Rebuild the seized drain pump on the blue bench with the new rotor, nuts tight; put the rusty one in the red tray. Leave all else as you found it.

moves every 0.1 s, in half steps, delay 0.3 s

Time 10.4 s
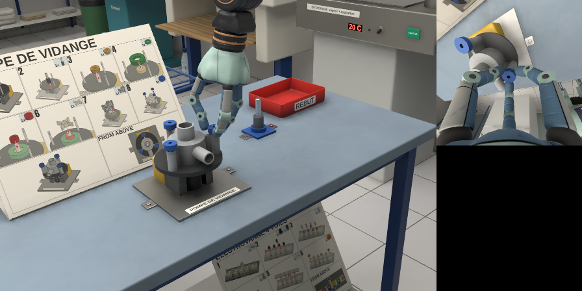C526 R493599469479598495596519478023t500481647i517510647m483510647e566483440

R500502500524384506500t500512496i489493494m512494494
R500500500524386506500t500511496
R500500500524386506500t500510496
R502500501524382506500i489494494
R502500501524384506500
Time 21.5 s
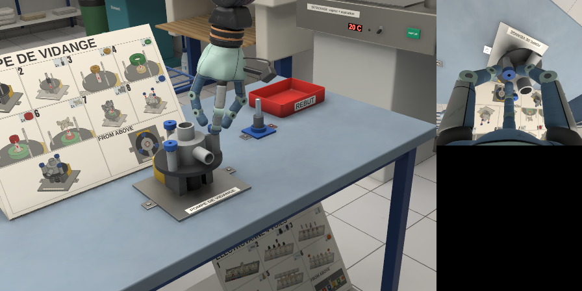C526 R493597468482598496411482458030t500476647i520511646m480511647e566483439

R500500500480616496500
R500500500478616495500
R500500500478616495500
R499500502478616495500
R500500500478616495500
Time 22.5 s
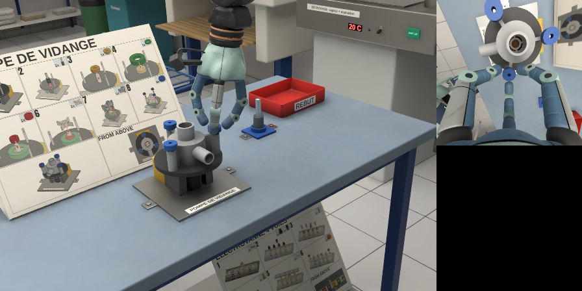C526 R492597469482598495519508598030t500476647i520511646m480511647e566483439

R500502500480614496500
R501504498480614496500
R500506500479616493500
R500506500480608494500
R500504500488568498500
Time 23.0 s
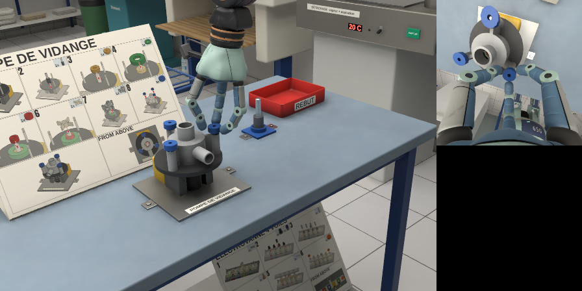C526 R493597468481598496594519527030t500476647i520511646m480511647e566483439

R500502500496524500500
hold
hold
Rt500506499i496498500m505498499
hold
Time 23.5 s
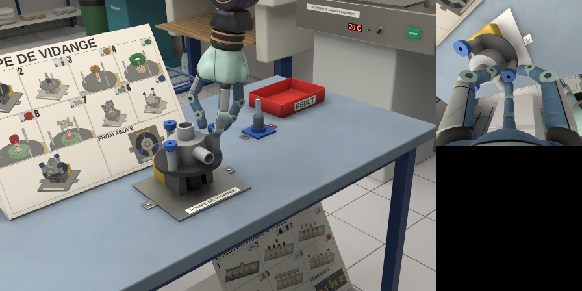C526 R493598469481598496592516464030t500476647i520511646m480511647e566483439

R500498500500496500500t500506500i496498500m505498500
R500500500503486499500t500500499i496498500m504498500
R500500500511448501500t500500499i496498500m499500500
R500500500516406504500t500504498i497498498m504498498
R500500500520388504500t500508497i494495496m509497496
R500500500522384505500t500511496i491492494m513494494
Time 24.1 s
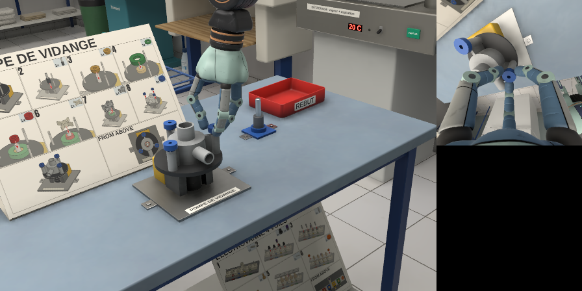C526 R492598468482598496595516473023t500480647i516509647m483509647e565483439

R500500500522384505500i491491495
R500500500520386504500m510494495
R500498500520384504500
R500500500520382504500i491491494
R500500500520384506500
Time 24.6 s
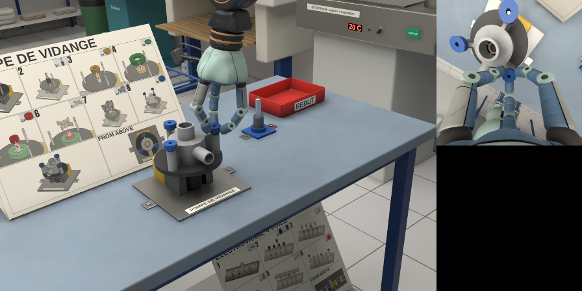C526 R493598468482598496569515571020t500482646i515510646m485509646e565483439

R500500500521382507500
R500500500522382505500
R500500500522384505500t500508497i490490493
R500500500520384504500
R500500500520382504500
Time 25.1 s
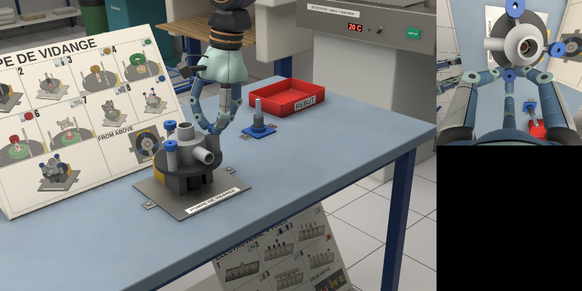C526 R493598469483598496468498595020t500483646i515510647m485509646e565483440

R500500500520382506500
R500500500520384506500
R500500500520384506500
R500500500520382504500
R500500500520384506500t500506498i491488493m511494494
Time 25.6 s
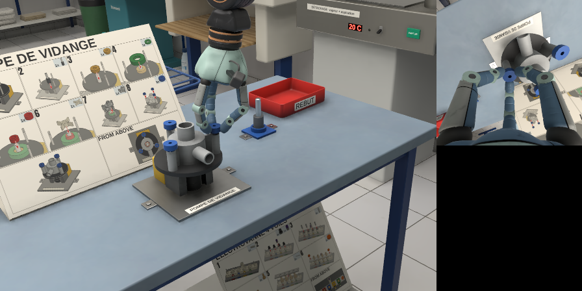C526 R493598469484599496402484514020t500483645i516510647m485510646e565484440

R500500500520384506500
R500500500520384506500
R501500498520382506500
R500500500520384506500
R500500500520386506500
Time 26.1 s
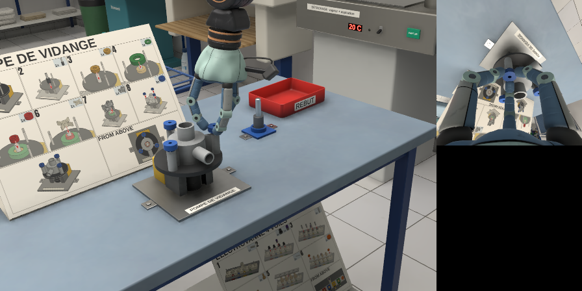C526 R492598469484599496445488417020t500483646i515510646m484510647e565484440

R500500500520384506500
R500500500518390505500
R499500502512432502500t500508497i492490495
R499500502504474500500
hold
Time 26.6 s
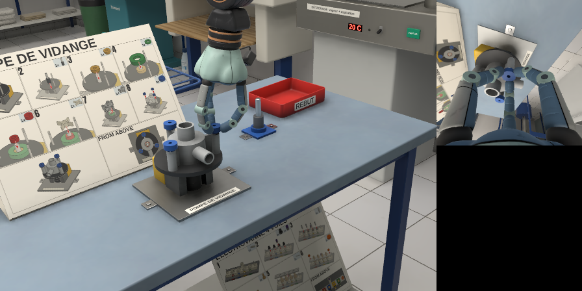C526 R493598468484599496548504412020t500481647i515509645m485510646e565484439

hold
R499500502499502502500t500507497i494493496m507495496
R499500502499504502500t500502499i498498499m503498499
R499500502500506500500t500499500i501500500m499501500
R499498502498516499500t500497500i503501500m497502500
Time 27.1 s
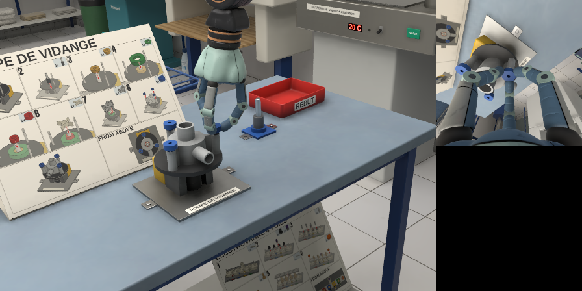C526 R493598468485599496565507424020t500481647i515508645m485509646e565484439

R499496502492554498500t500496500i503501500
R500492500484592496500t500497500
R500494500481610497500
R500498500481616497500m499500500
R500500500480618494500i501501500m499500500
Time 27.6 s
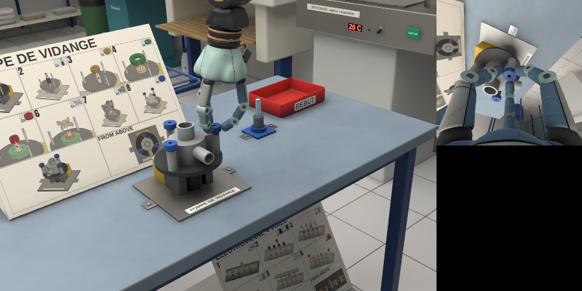C526 R492597469484599497541503409026t500478647i518510646m482512646e565483439

R500500500480618494500i501501501
R500500500480618494500
R500500500481616497500
R500500500481614497500m499500500
R500500500480616494500
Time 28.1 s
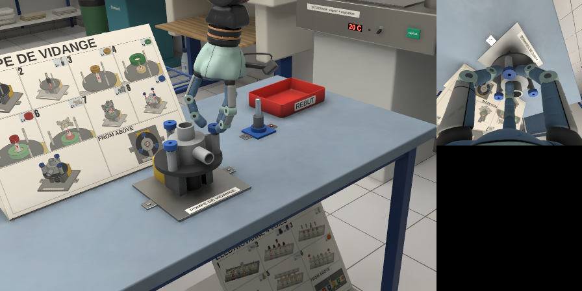C526 R492597469484599497438488422029t500477647i519511646m481512646e565483439

R500500500480618494500
R500502500482616495500
R500500500481614497500
R500500500481616497500
R500500500480618496500
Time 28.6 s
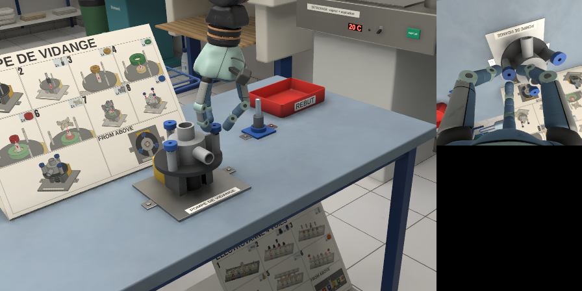C526 R492597469485599497403486521030t500477647i520511647m480512646e565483439

R500500500480616496500
R500500500480616494500
R500500500482616495500
R500500500482616495500
R500500500481614497500
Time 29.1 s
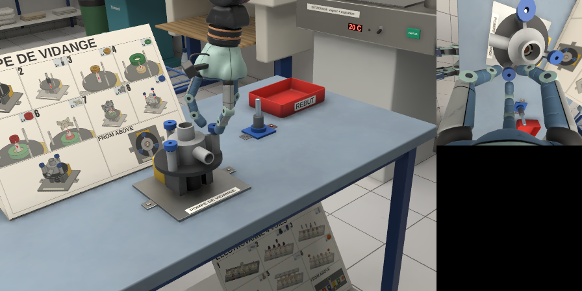C526 R492597469484599496473499596030t500477647i520511647m480512646e565483439

R500500500481614497500
R500500500480616494500
R501502498480618494500
R500504500482616495500
R500504500482616495500
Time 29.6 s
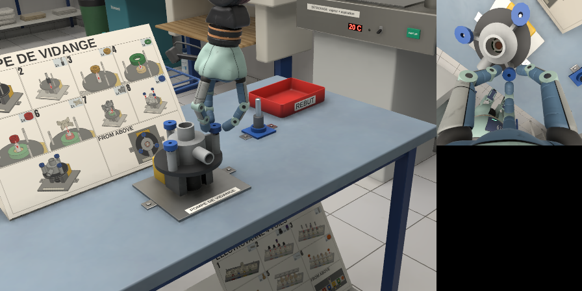C526 R492597469484599496572514568030t500477647i520511647m480512646e565483439

R500506500482608495500
R500504500489568499500
R500502500497524501500
R500500500500504500500
hold
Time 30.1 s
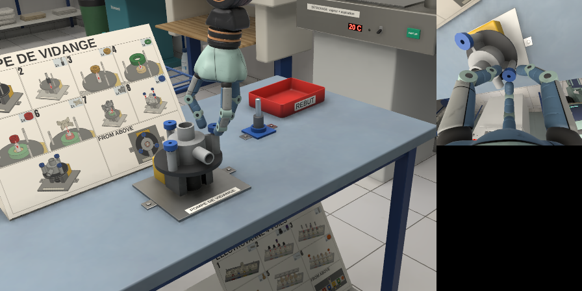C526 R492598468484599496595514471030t500477647i520511647m480512646e565484439

Rt500506499i496498500m504498500
hold
Rt500506500i495497500m504498500
R501500498500496500500t500499500i495497500m504498500
R501500498503486499500t500502499i498499499m502499499
R500502500509448500500t500506497i494497496m506496497
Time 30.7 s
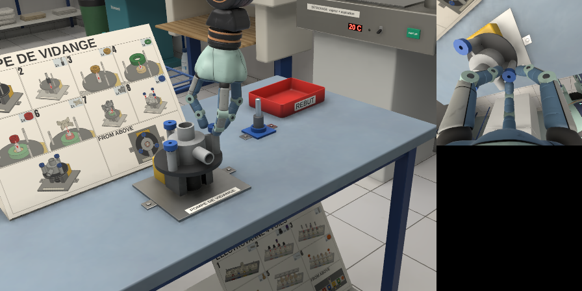C526 R492598469484599497593514467024t500480647i517510647m482510646e565484439

R500502500514406503500t500510496i491495494m509495495
R500500500518386505500i490493494m510496495
R500500500518382505500t500509496m510496495
R500498500519384503500m510497496
R500498500520382504500i490492495
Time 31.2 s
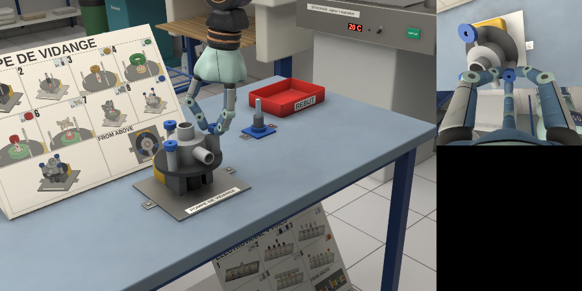C526 R492598468485599496599515504021t500481646i515510646m484508646e565484439

R500498500520382506500
R502498501518382505500
R499500502518382505500
R499500502518384505500
R500498500519384503500
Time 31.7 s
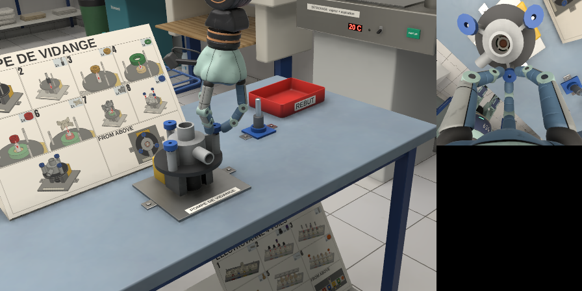C526 R492598468485599497540509591020t500482646i516510647m485509645e565484439

R500500500519384503500t500507497i489491493m509497496
R499500502518382505500
R499498502518384505500
R500500500518382505500
R498500499518382505500
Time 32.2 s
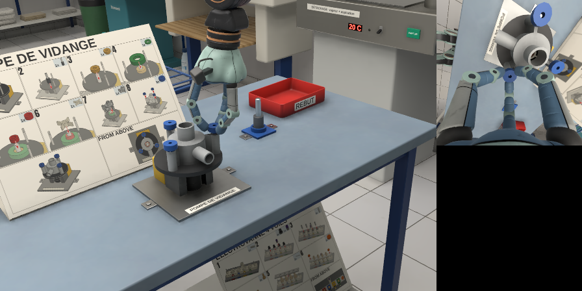C526 R493598468486599497436493576020t500483645i516510647m484509646e564484439

R498500499518384505500
R498500499516384504500
R498500499517384502500t500506498i489491493m511496495
R500500500518382505500
R501500498518382505500
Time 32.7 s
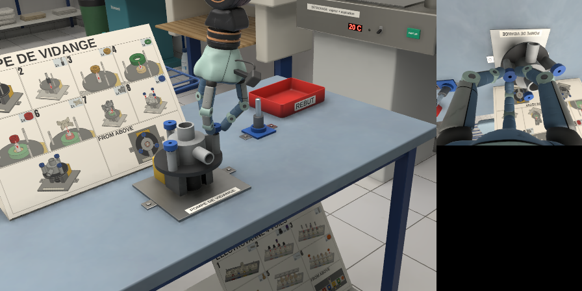C526 R493598469486599497404485477020t500483645i516510647m484509646e564484439

R501500498516382504500
R501500498516382504500
R500500500516382504500m513498494
R501500498516382504500
R501500498514392503500
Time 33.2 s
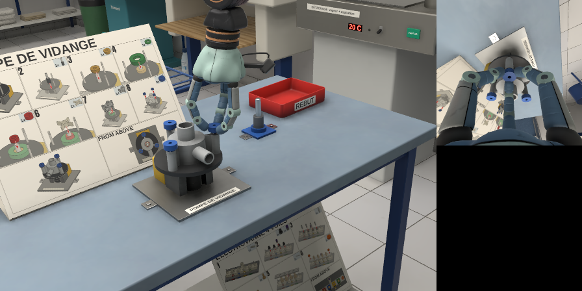C526 R492598469487599497477494403020t500483646i515509646m483509646e564484439

R501500498511430501500
hold
R502500501500496500500
hold
hold
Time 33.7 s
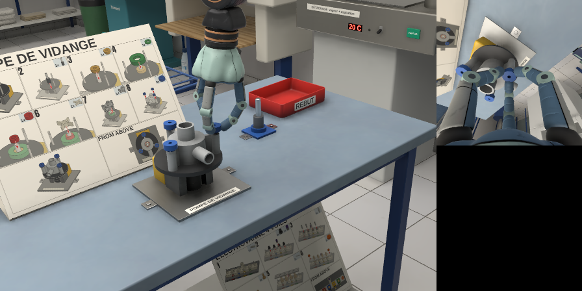C526 R492598468488599497566506425020t500482646i515509646m484509646e564484439

Rt500506498i493494497m509499497
R502500501500504500500t500502499i497498499m503500499
R502498501499506502500t500499500i501501500m499501500
R501498498497512501500t500497500i503502500m497501500
R500494500492548498500
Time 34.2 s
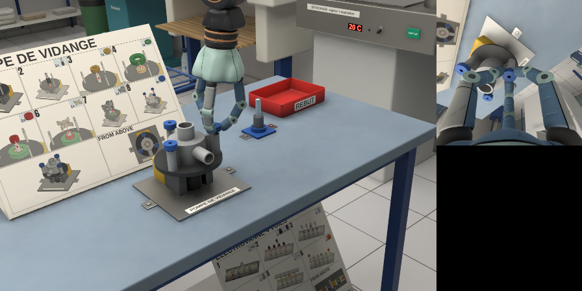C526 R492598468488599497567506426020t500481646i515509646m484509646e564484439

R500492500488586496500
R500494500488600496500t500499500
R500498500486604497500i501501500m500501500
R500500500486604497500t500499500i501501500m500501500
R500502500486604497500m499501500
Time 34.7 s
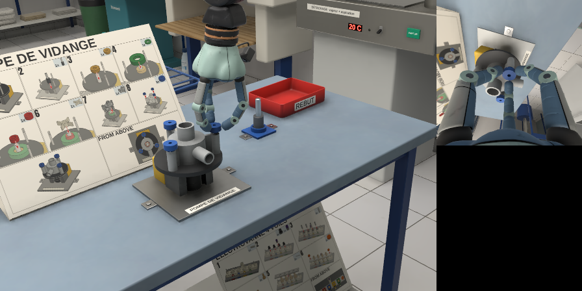C526 R493597468488599497528501404027t500478647i518510646m481510646e564484439

R500500500486606497500
R500500500487606495500
R500500500487606495500i501500500
R500500500486604497500
R500500500486604497500
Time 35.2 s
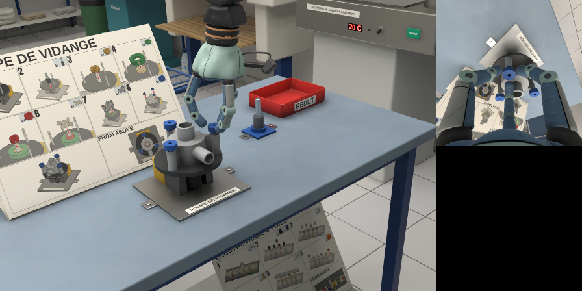C526 R493596469487599497436489424029t500477647i519511646m480511646e565484439

R500500500486604497500
R500500500486604497500
R500500500486604497500
R500502500486604497500
R500504500487606495500
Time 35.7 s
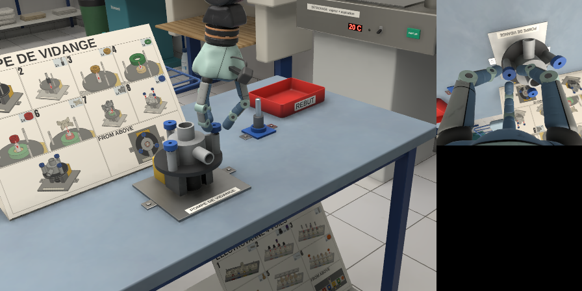C526 R492597468487599497402488513030t500477647i520511646m480511646e564484439

R500506500487604495500
R500506500488596498500
R500504500492560498500
R500502500498524499500
R500500500500504500500
